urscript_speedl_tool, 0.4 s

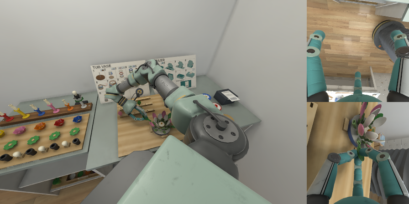R -57 530 399, 76 59 -26, -1 -39 -92, 3, tips 0 -7 146, 11 6 146, -7 4 146. L -619 273 -7, 0 100 0, 63 0 78, 142, tips 0 82 147, 71 -41 147, -71 -41 147. Base. Head -51 45. Camera 613, 0 70 71, 100 0 0

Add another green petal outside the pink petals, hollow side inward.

speedl(in_tool([0.005, -0.002, 0.019, -0.01, -0.08, 0.09]), a=5) # right
rq_move(255) # right
set_thumb([0.000, 0.000, -0.002]) # right
set_index([0.000, 0.000, 0.000]) # right
set_middle([0.000, 0.000, 0.000]) # right
speedl(in_tool([0.001, -0.001, 0.001, 0.00, 0.00, 0.00]), a=5) # left
rq_move(0) # left
set_thumb([0.000, 0.000, 0.000]) # left
set_index([0.000, 0.000, 0.000]) # left
set_middle([0.000, 0.000, 0.000]) # left
set_base([0.000, 0.000, 0.000])
set_head([0.00, 0.00])
